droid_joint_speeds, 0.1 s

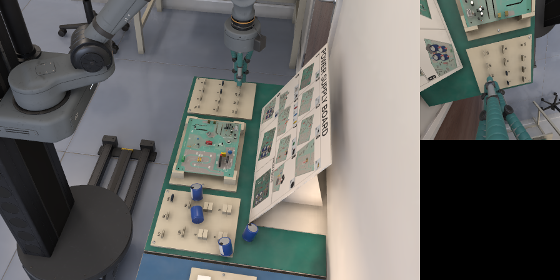R joints -32 12 34 87 -18 68 61, 581 227 879, 1 2 -100, -87 -50 -2, 7. Torso joints 670. Base. Camera 655 -861 1775, -10 67 -73, 99 15 0

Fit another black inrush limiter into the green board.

[0.22, 0.10, -0.21, 0.22, 0.01, 0.00, -0.33, 0.95, 0.000, 0.000, 0.000, 0.00]
